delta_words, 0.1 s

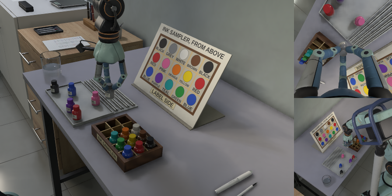R -97 470 872, 0 100 0, 65 0 76, 15, tips 0 -15 146, 14 8 146, -13 8 145. Base. Camera 1343, 2 51 86, 100 -4 0

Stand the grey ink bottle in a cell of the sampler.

R right 32 near 41 tipaway 0 close 14t500512494i485491491m515492491 B500500500
